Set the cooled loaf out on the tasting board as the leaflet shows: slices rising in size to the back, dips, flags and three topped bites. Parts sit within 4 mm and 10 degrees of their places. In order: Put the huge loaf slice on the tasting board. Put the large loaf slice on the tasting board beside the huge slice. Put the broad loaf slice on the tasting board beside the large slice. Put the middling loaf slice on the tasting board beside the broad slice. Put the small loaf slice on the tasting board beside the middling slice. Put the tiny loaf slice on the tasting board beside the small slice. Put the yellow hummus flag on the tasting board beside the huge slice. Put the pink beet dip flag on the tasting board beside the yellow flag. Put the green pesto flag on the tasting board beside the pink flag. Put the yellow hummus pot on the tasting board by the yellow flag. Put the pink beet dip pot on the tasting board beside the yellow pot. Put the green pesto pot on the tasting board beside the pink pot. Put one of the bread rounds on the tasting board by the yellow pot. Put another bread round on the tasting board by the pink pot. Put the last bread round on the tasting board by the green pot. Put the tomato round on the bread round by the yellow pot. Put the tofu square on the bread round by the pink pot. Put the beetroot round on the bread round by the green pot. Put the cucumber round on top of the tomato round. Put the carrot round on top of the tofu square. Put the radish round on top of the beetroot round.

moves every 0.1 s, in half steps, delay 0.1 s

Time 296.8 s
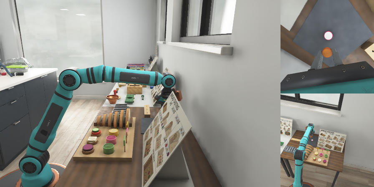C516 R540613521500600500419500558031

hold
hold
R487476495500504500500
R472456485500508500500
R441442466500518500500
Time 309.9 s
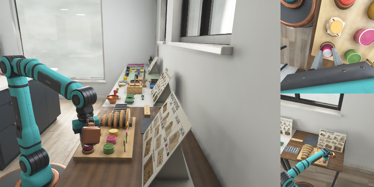C516 R441616440500600500587500549031

R497496501500500500514
hold
hold
hold
R499486502
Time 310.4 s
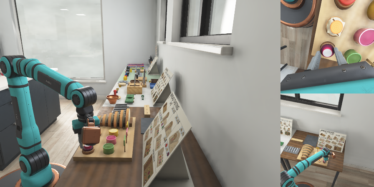C516 R441616440499600500587501549045

R499462502
R499428502
R497396505
R498374515
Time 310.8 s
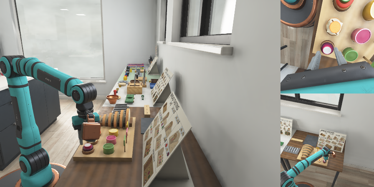C516 R441608440500600500587501549045

R501362531
R505366551
R508376576
R512398601
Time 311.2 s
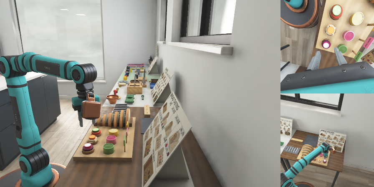C516 R442587446500600499587501549045

R514420621
R516446633
R518466643501500498500
R519484646
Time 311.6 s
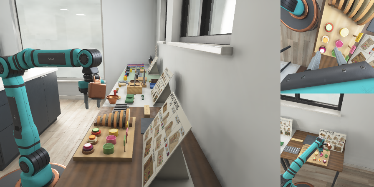C516 R445576466500600499587501549045

R519494649
R518498648
R517500645
R516500631
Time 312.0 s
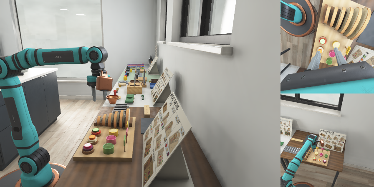C516 R448575489500600499587500549045

R513500608
R509500574
R503500543
hold
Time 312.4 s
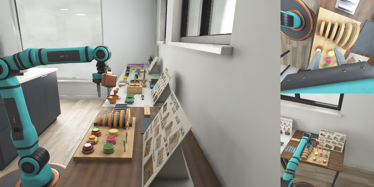C516 R450575503500600499587500549045

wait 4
R498498499
hold
R499500497
hold
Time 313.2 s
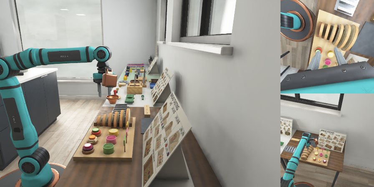C516 R450576504500600500587500549045

hold
R498498499
hold
hold
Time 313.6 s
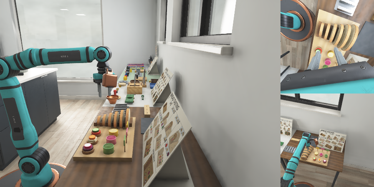C516 R450576504500600500587500549045

hold
hold
hold
hold
